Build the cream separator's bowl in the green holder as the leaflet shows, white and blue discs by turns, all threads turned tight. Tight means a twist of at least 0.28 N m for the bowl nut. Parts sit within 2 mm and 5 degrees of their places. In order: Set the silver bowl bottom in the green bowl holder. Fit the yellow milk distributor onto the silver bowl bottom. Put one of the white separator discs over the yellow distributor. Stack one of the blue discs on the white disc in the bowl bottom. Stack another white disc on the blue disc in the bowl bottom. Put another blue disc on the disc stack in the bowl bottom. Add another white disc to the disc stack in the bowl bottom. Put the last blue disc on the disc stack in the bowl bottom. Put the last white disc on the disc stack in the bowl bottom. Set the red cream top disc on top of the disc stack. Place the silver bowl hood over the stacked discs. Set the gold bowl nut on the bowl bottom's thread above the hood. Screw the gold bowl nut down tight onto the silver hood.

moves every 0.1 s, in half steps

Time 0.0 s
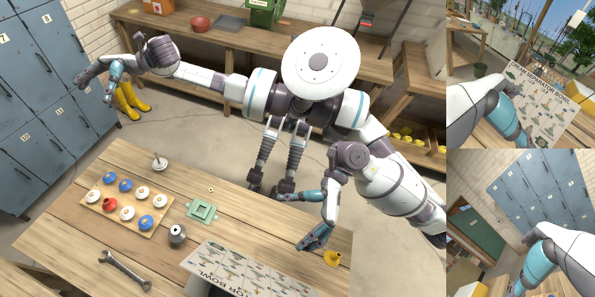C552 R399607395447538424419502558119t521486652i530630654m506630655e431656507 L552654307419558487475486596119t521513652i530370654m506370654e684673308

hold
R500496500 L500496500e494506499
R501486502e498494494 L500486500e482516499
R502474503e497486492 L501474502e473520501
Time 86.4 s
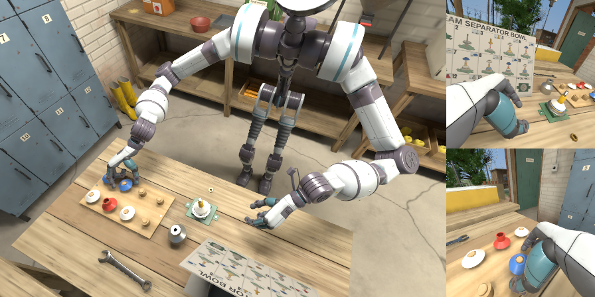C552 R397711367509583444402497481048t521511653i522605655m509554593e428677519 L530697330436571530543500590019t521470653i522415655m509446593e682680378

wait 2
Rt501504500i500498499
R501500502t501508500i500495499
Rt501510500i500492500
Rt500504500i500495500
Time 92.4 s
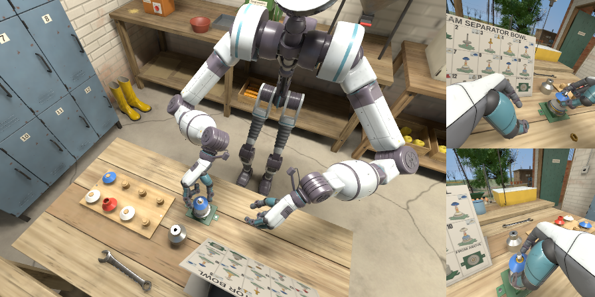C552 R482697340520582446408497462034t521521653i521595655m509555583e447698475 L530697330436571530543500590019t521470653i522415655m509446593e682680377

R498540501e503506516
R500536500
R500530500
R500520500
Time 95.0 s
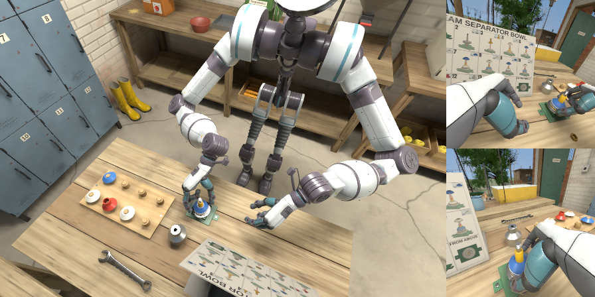C552 R482705341519582447408497462047t521512653i521604655m509554593e448700479 L529697330436571530543500590019t521470653i522415655m509446593e682680377

R492466522
R488448533e477480514
R478440536500502500500e470474517
R464444535500504500500e467472520
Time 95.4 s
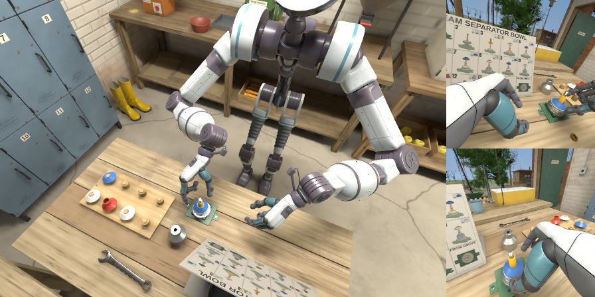C552 R480695346519582446407497462047t521512653i521604655m509554593e444697481 L530697330436571530543500590019t521470653i522415655m509446593e682680378

R446462526500506500500e469474523
R431482513500508500500e474478525
R414498503500510500500e478480526
R401508496500514500500e479480528
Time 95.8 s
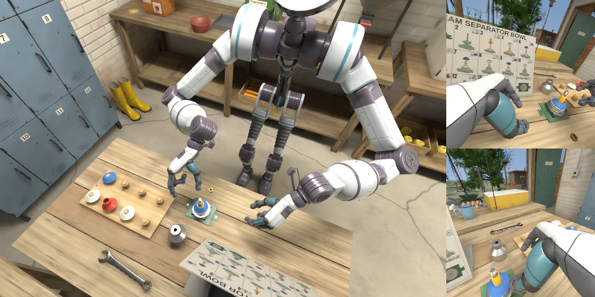C552 R466691350516582445406497467047t521512653i521604655m509554593e439692486 L530697330436571530543500590019t521470653i522415655m509446593e682680378

R391508494500516500500e479480525
R388508494498516501500e481480521
R387510495498516501500e483484520
R387510495498516501500e484484516
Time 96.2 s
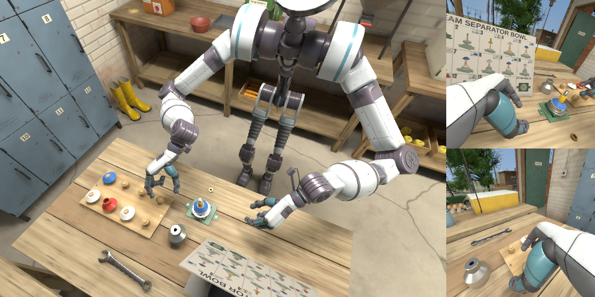C552 R444693348510582444403497477047t521512653i521604655m509554593e435688491 L529697330436571530543500590019t521470653i522415655m509446593e682680378

R387510495498516501500e486484511
R388510497498516501500e488484507
R392508496498516501500e488486502
R400508495498516501500e490488498
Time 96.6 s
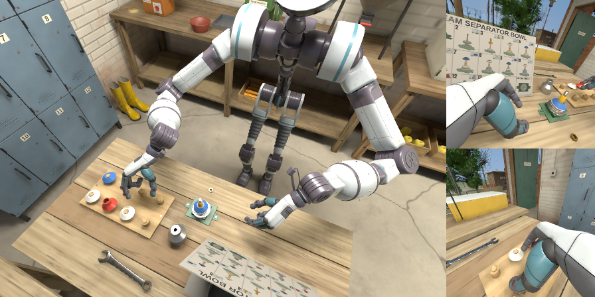C552 R421695347504582443401497488047t521512653i521604655m509554593e432685492 L529697330436571530543500590019t521470653i522415655m509446593e682680378

R419508497500512500500
R443506498500508500500
R469502500
R489502499498502501500
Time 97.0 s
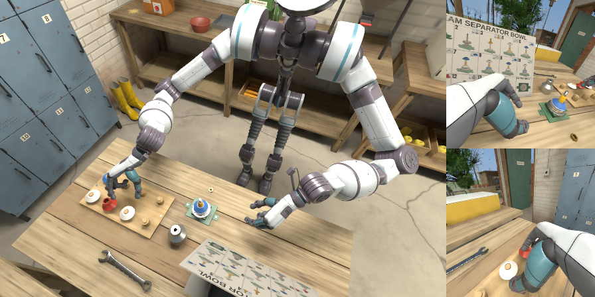C552 R408697346502582443400498494047t521512653i521604655m509554593e431683492 L529697330436571530543500590019t521470653i522415655m509446593e682680378

R497500500498502501500
hold
hold
hold
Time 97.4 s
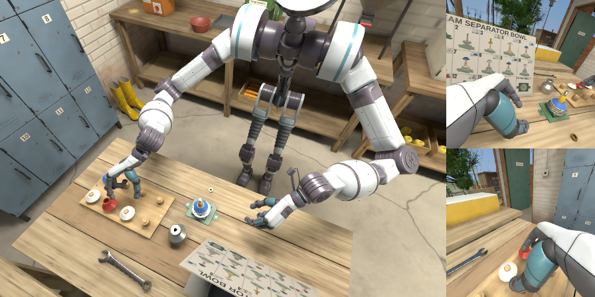C552 R407697346501581442400497495047t521512653i521604655m509554593e431683492 L529697330436571530543500590019t521470653i522415655m509446593e682680378

R502504496
R502510490
R502522483
R501532476
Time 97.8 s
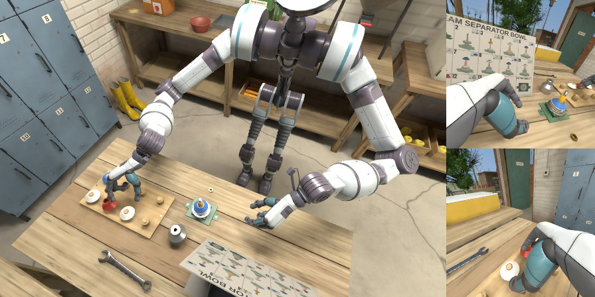C552 R408699344501582442400497495047t521512653i521604655m509554593e432684490 L530697330436571530543500590019t521470653i522415655m509446593e682680378

R500542469
R500546466
R500544469e514512476
R502538475
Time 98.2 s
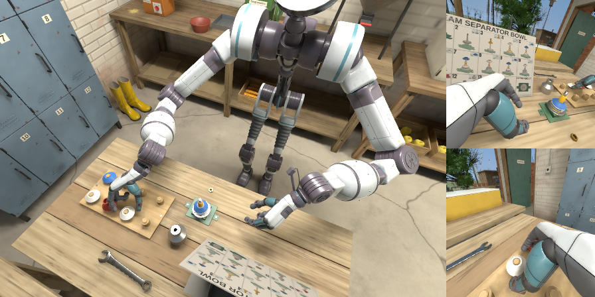C552 R408708337501582442400497495047t521512653i521604655m509554593e435688485 L529697330436571530543500590019t521470653i522415655m509446593e682680378

R502524483
R501518489
hold
hold
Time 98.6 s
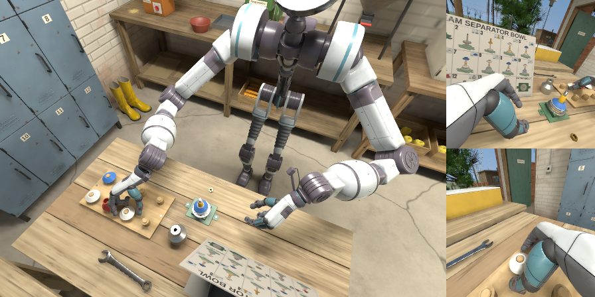C552 R408711335501582442400497495047t521512653i521604655m509554593e437689483 L529697330436571530543500590019t521470653i522415655m509446593e682680378

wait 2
Rt500501500i500499500
Rt500505500i500495500
Rt500508500i500492500
R498500501t500510500i500490500
Rt500503500i500497500m500500499
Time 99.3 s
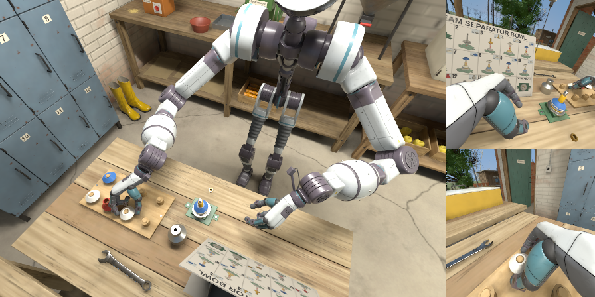C552 R408711335501581442400497495036t521519653i521596655m509554593e437689483 L530697330436571530543500590019t521470653i522415655m509446593e682680378

Rt500498500i500499500m499500500
Rt500501499i500496499m500500499
Rt501504499i501494499m500500496
hold
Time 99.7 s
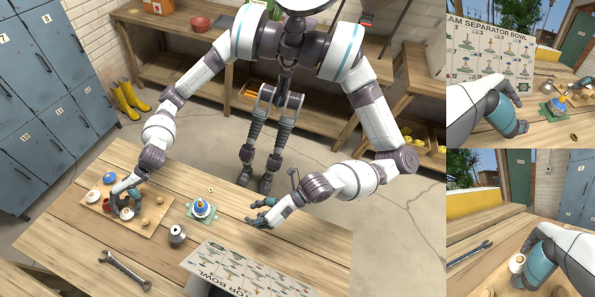C552 R408711335501581442400497495035t521519653i521594654m509554591e437689483 L529697330436571530543500590019t521470653i522415655m509446593e682680378

Rt500505500m500500496
Rm500500496
Rm500500496
Ri500496500m500500496
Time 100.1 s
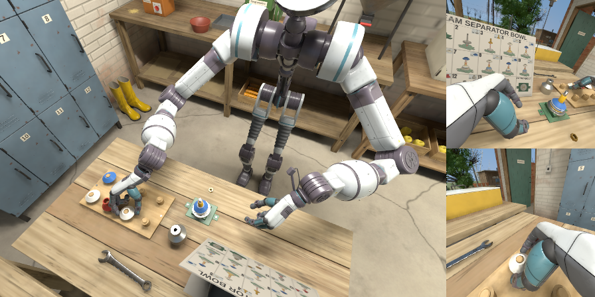C552 R408711335501581442400497495035t521519653i522594654m509554586e437689483 L529697330436571530543500590019t521470653i522415655m509446593e682680378

hold
hold
hold
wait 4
R500488500
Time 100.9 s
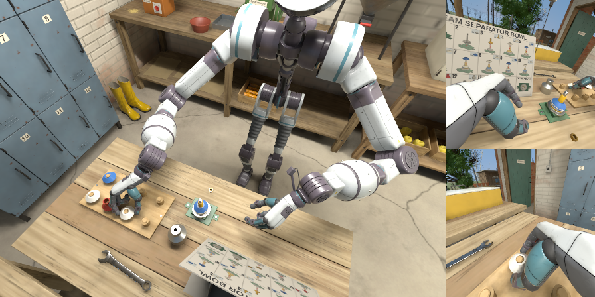C552 R408711335501582442400497495035t521519653i521594655m509554583e437689483 L529697330436571530543500590019t521470653i522415655m509446593e682680378

R502472499
R504446499
R513432500500498500500e484478490
R531424500500496500500
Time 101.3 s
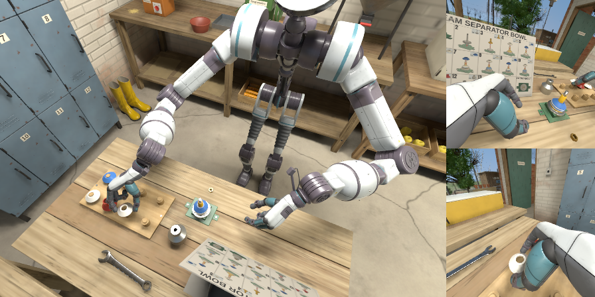C552 R410700335501581442400497494035t521519653i521594655m509554583e435687482 L529697330436571530543500590019t521470653i522415655m509446593e682680378

R551428502500494500500
R569428502502490499500
R581426503502488499500e493488485
R592434501500488500500e496490483
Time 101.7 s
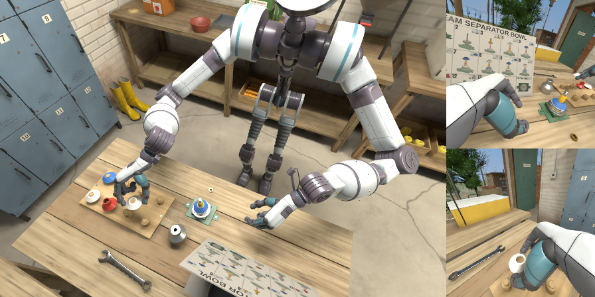C552 R424685336505581442401497488035t521519653i521594655m509554583e434684479 L529697330436571530543500590019t521470653i522415655m509446593e682680378

R601446502500486500500e502496480
R609464503502484499500e509506480
R613478505502484499500e513512479
R615494504502484499500e520518481
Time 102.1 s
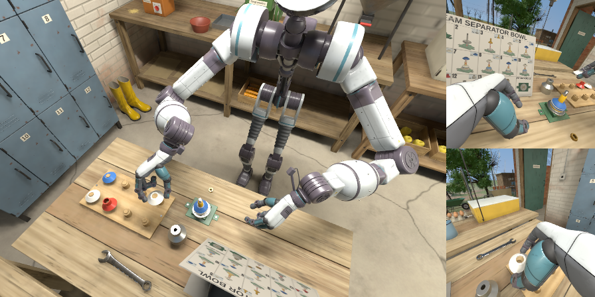C552 R446678338510581443403496478035t521519653i521594655m509554583e435685475 L529698330436571530543500590019t521470653i522415655m509446593e682680378

R615504504502484499500e523520481
R616516502502484499500e526524484
R613524505502484499500e527528485
R605528504500484500500e529528489
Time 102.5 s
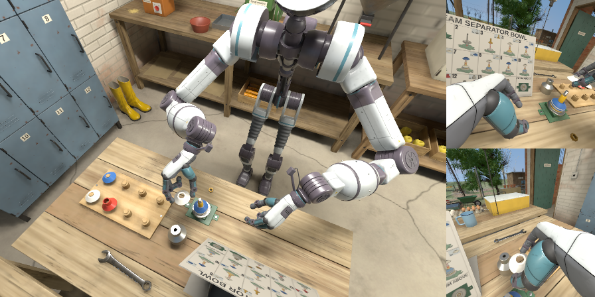C552 R467681339515582444405497469035t521519653i521594655m509554583e440690472 L529697330436571530543500590019t521470653i522415655m509446593e682680378

R592530504500486500500e526526491
R569524502e522520492
R544516503500494497500
R520508502
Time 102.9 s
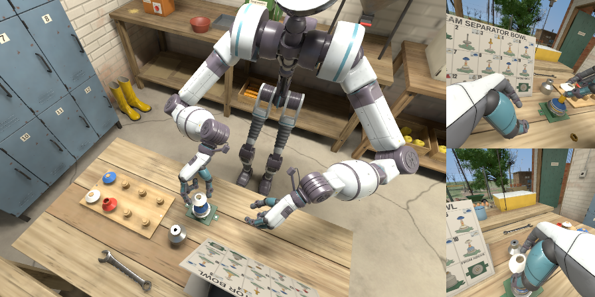C552 R482685340520582446408497462035t521519653i521594655m509554583e445694470 L530697330436571530543500590019t521470653i522415655m509446593e682680378

R506506501
hold
R500500500
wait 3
R498508501
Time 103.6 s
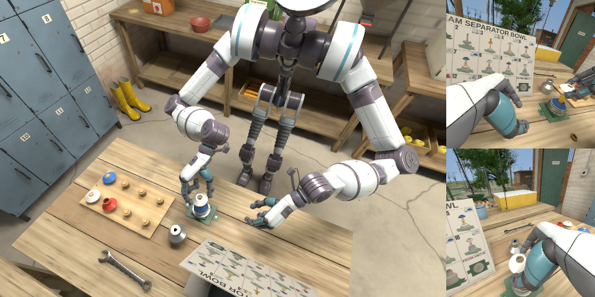C552 R482686340520582446408497462035t521519653i521594655m509554583e445694470 L530697330436571530543500590019t521470653i522415655m509446593e682680378

R500516503
R500532503
R498540501
R498548501e504510523
